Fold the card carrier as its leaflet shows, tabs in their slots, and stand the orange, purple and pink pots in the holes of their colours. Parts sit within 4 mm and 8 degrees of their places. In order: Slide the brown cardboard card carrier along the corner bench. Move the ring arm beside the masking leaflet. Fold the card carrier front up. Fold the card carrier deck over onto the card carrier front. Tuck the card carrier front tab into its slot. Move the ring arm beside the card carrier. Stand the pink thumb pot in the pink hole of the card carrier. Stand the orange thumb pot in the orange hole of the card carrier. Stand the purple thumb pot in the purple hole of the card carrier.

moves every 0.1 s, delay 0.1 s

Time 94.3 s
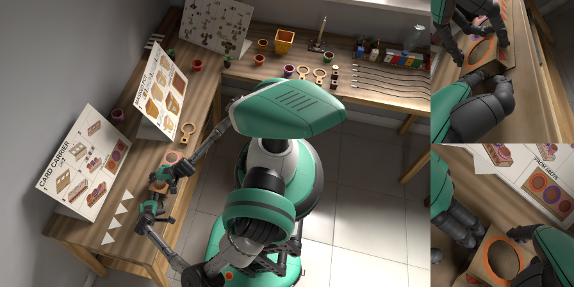C557 R445847420500600500404499529079t518524624i522618618m504618623r490538606l479539560e525781476 L435858388498600503509503400047t552413576i525358599m503345600r490462559l479462555e490782307

R500506502500501498500 Li500513511m501512513
R500507502500501499500 Li501513512m502513513
R501507502500500499500 Li501514513m503515515
R501507502500500499500 Li501514512m503515515
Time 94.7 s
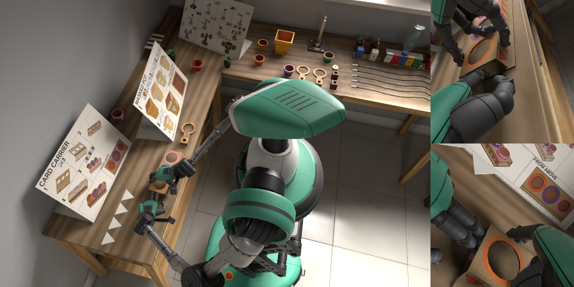C557 R445847420498600501404498529079t518524624i522618619m504618623r490538606l479539560e525781475 L434858388498600503509503400047t552413576i527358599m505345600r490462559l479462555e490782307

Li501514513
R500506502 Li500514513m501515515
Rr500501501 Li499514512
Li498512511m499515514
Rt500512501r500501502 Li497511510m498515514
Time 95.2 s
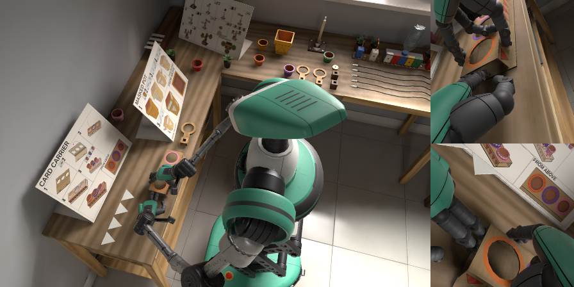C557 R445847420498600501404498529079t518524624i522618619m504618623r490538606l479539560e525781475 L434857388498600503509504401046t552413576i527359600m506345600r490462559l479462555e490782307

Rt501520499 Li496512510m497515514
Rt500519499
Rt500519497 Li497513511m498514514
Rr499501501 Lm499514514
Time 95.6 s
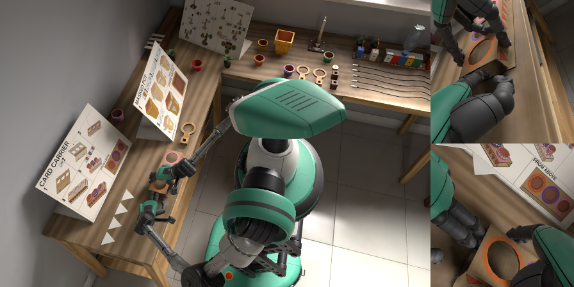C557 R445847420499600500404499529078t517524627i522618619m504618623r490539607l479539560e525781475 L435858388498600503509504400046t552413576i525358599m503345600r490462559l479462555e490782307

Rr499501500 Li499511510m501514514
Rm501489503r500501499 Li501510510m502515514
Li502509509m503515514
Rr500499499 Li503509509m503515514
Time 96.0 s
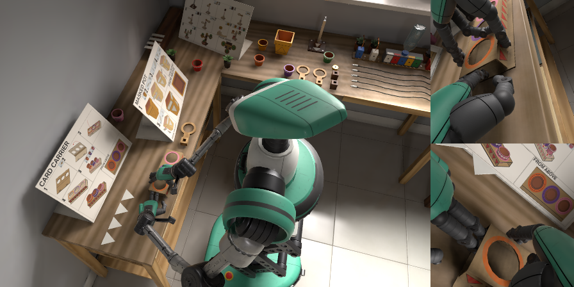C557 R445847420499600500404499529078t517524627i522618619m504618623r490539606l479539560e525781475 L435858388498600503509503400047t552413576i526358598m504345600r490462559l479462555e490782307

Rr500499500 Li502511511m503514514
Li501512511m502513513
Li500514513m501512513
Li498513512m500512512
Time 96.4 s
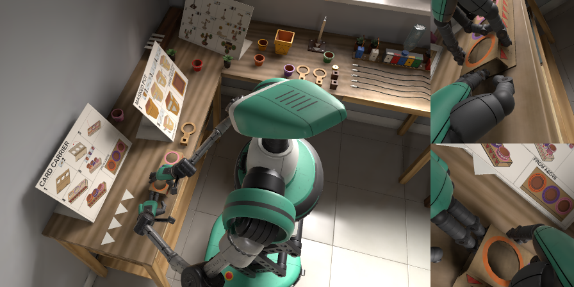C557 R445847420499600500404499529078t517524627i522618619m504618623r490539606l479539560e525781475 L434858388498600503509503400047t552413576i526358598m505344599r490462559l479462555e490782307

Li497514512m499511512
Li496514513m498512513
R499507503500500498500 Lm497511512
Lm498513513
R499507503500500498500 Li498513512m499515515
Li499513512m500515515
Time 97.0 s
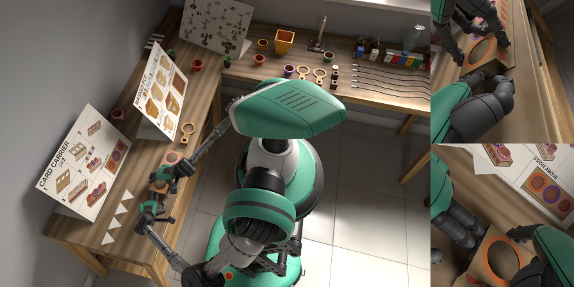C557 R445847420500600500404500529078t518524627i522618619m504618623r490539606l479539560e525781475 L435858388498600503509503400047t552413576i525358599m503345600r490462559l479462555e490782307

R498507503500500498500 Li501512511m501515515
R498507503500500497500 Li502511510m502515514
Li502511510m503515515
Li502511510m503515514
Li501512511
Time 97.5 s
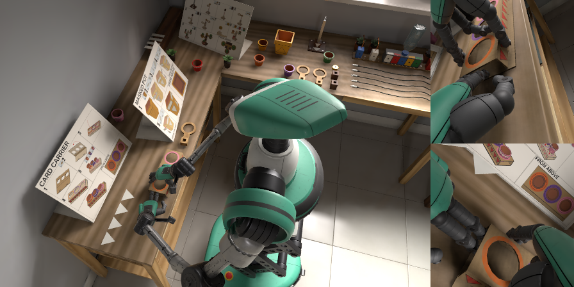C557 R445847420501600500404501529079t518524627i522618619m504618624r490539606l479539560e524781475 L434858388498600503509503400047t552413576i527358599m505345600r490462559l479462555e490782307

Li500513512
Li499514512m501514513
Li498514513m500513513
R498506503 Li497514512m499512512
R498506503500500497500 Li497514512m498510511
R497506503 Li497514513m498509511
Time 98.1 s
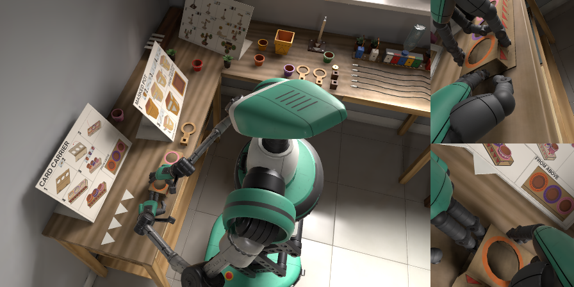C557 R445847420501600500404501529079t518524627i522618619m504617624r490539606l479539560e524781475 L435858388498600503509503400047t552413576i526358599m504345599r490462559l479462555e490782307

R497506503499501497500 Li497514512
Lm500513513
Li499514513m501508509
Li500514512m502505506
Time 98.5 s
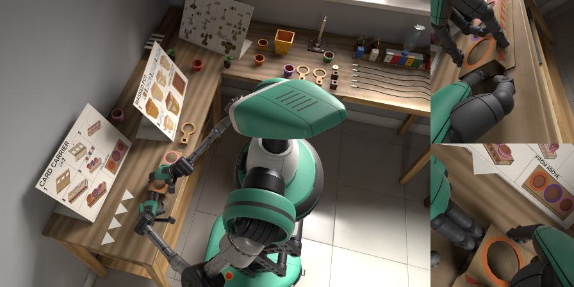C557 R444847420502600499404502530078t518524627i522618619m504617624r490539606l479539560e524781475 L435858388498600503509503400047t552413576i525358599m503344599r490462559l479462555e490782307

Li501514512m502507508
Li501514513m503507508
R500506502500500498500 Li501514512m503507507
Lm502508508
R500506502500500498500 Li500514513m501510511
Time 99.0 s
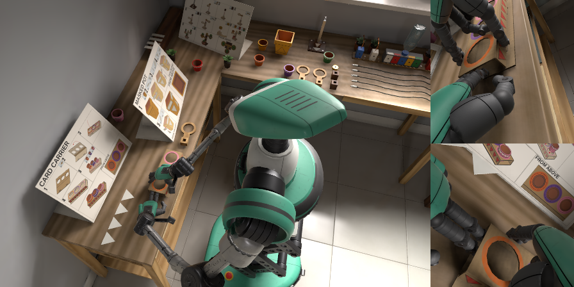C557 R445847420501600500404501529078t518524627i522618619m504617624r490539606l479539560e524781475 L434858388499600503510503401048t552413576i527357597m506343597r490462559l479462555e490782307

Li499512511m500513514
R500506502500500499500 Li499510510m498512513
Li498509510m498513514
R501507502500500499500 Li498508509m497513514
R501507502500500499500 Li498509510m497513514
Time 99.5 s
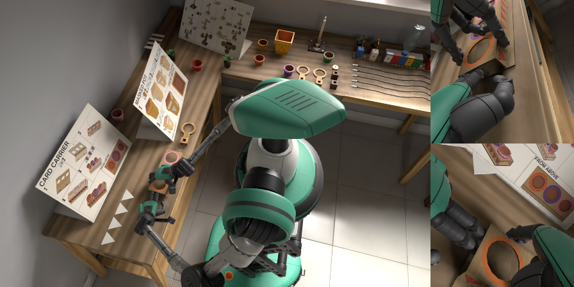C557 R445847420500600500404500529078t518524627i522618619m504617624r490539606l479539560e525781475 L435858388498600503509503400048t552413576i526356597m504343598r490462559l479462555e490782307

R501507502500500499500 Li498514513
R500507502500500500500 Li499513513m499514515
Li500511511m500515515
R500507502501500500500 Li501512511m501515515
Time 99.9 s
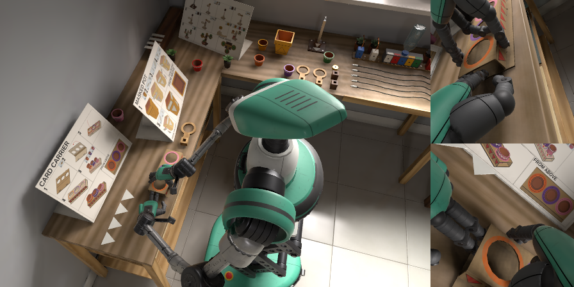C557 R445847420498600500404498529078t518525627i522618619m504617624r490539606l479539560e525781475 L435858388498600503509503400048t552413576i525357598m503344599r490462559l479462555e490782307

R500508502501500500500 Li502510510m502515515
R500508502501500501500 Lm502515515
Li502511510
R500508502501500501500 Li501510509
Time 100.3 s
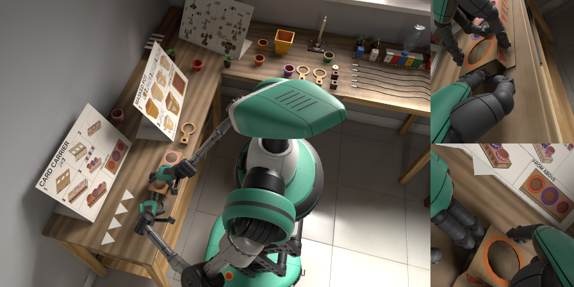C557 R445848420496600501404496529078t518524627i522618619m504617624r490538606l479539560e526781475 L434858388498600503509503400047t552413576i527357598m505344599r490462559l479462555e490782307

R500508502
R500508502501500501500 Li499512511
Li498513512m499515515
Li497513512m498515515
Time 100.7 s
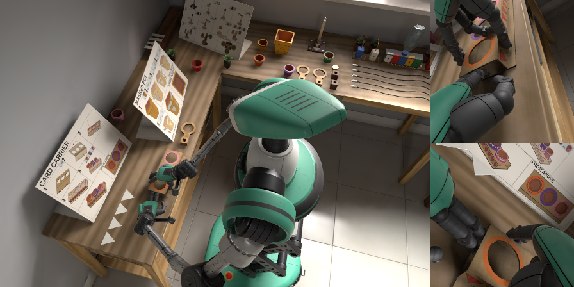C557 R445848420495600502404494529078t518524627i522618619m504617624r490538606l479539560e526782475 L435858388498600503509503400047t552413576i526358598m504345599r490462559l479462555e490782307

Li497512511
Rr500501501 Lm498515515
L502511494i498511511
Rr500501502 L501503493i499511511m500515515
L500495491i501511511m501515515
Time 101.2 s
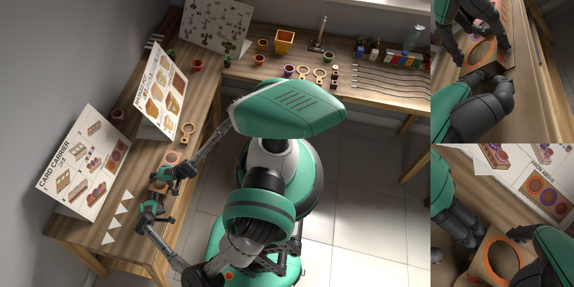C557 R445848420495600502404494529078t518524627i522618619m504617624r490538606l479539560e526782475 L435857388499600502509502400046t552413576i525359600m502346601r490462559l479462555e489782307

L498491486i502512510m503515514
Rr499501501 L497487484i503507505m504512510
Rr499502501 L495481486i503496495m504503502
L495478489i500490491m502491491
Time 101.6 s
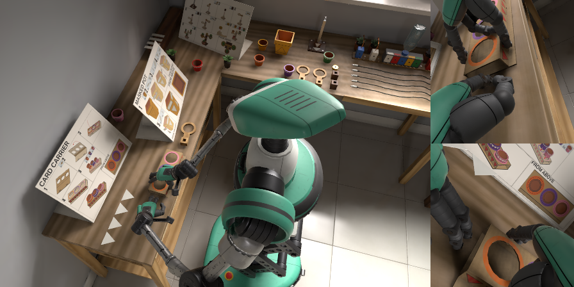C557 R445848420495600502404494529078t517524627i522618619m504617624r490538606l479539560e526782475 L434851382500600496509496400035t552413576i528368608m507359613r490462559l479462555e489779302

Rr500503501 L496479493m499489490
Rr500503502 L498485495m497492492
Rr500502502 L499493498
hold
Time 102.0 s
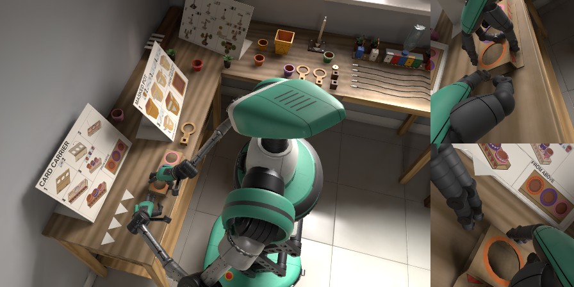C557 R445848420495600502404494529078t517524627i522618619m504617624r489539606l479539560e526782475 L433844379500600495509495401045t552413576i527360601m505347602r490462559l479462555e488776298

hold
hold
hold
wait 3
R497506503t500510499i500494503m501494502r500499500 L498491498
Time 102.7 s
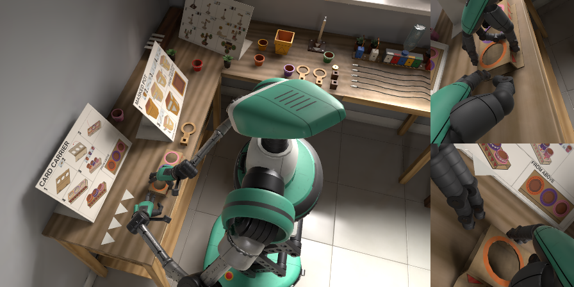C557 R445848420495600502404494529078t517524627i522618619m504617624r489540606l479539560e526782475 L433844379500600495509495401045t552413576i527360601m504347602r490462559l479462555e488776298

R493505503t500501500i500499500m500499500r500499500 L498479494
R491503503t500500499i500501500m500501500r500501500 L497465489
R491501503t500500499 L495458485500498499500
R493495502t500500499 L490454481500495500500
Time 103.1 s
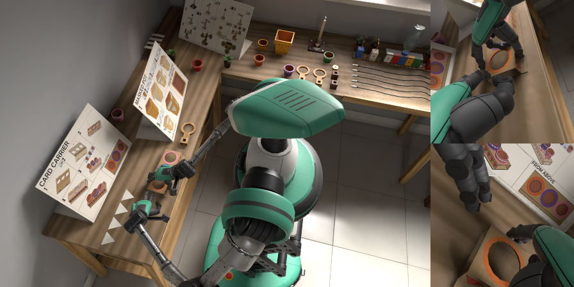C557 R442848421495600503404495529082t517521627i522619618m504618624r489539605l479539560e525782474 L432831375500600495510495401045t552413576i527360601m504347602r490462559l479462555e488772292

R496489501t500499500i500499501m500499500r500501501e496495504 L486454478500492500500
R499479502t499493498i501492504m501494501r500495481 L481456475500490500500
R502474504t498484497i501490505m502492501r500495472 L478458473500488499500
R503474509t498473495i502490504m502492501r500500471 L476460472500487499500
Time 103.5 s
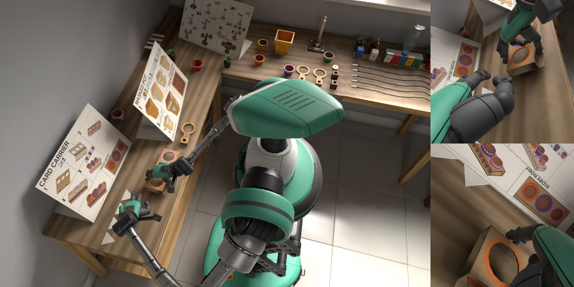C557 R441841422495600502404494529084t516513625i523611622m505613624r489535587l479539560e524779477 L425812365500600495524496403045t552413576i527360601m504347602r490462559l479462555e487764284

R505479516t499469496i501493503m501495501r501502485 L476460473500486500500
R509488528500499499500t500480498i501497501m501497501r501503491 L476460473500486500500e498479487
R513496538499498498500t500494499 L476460473501486500500
R516500546499497498500t500502501m500499500r500502497 L476460472500486500500
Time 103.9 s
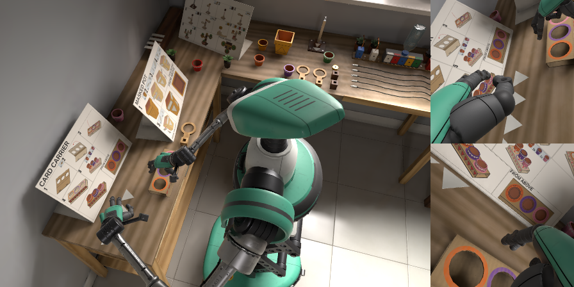C557 R445835433496600502404495528096t515485622i524603625m506607626r490538569l479539560e529774486 L415795353501600497543497410045t552413576i527360601m504347602r490462559l479462555e487755279

R518502550499496498500m500499500e527474534 L477460472500487501500
R519503553499496498500r500501499e528470532 L477459473500487501500
R518503553500497498500r500501499e528469528 L476460473500486500500
R518502553500497498500t500501500 L476460472500486500500
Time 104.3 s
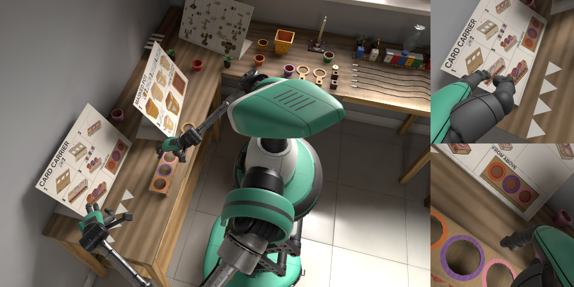C557 R453836457498600501402498522096t515487623i524602625m506607626r490539568l479539560e541762500 L404776340501600497562497422045t552413576i527360601m504347602r490462559l479462555e485749277

R518502552499497498500r500501499 L476460472500487500500
R518502550499497499500 L476459472501487501500
R517502547500497499500r500500499 L476460473500486501500
R513502537500498499500r500500499 L477460472500486501500
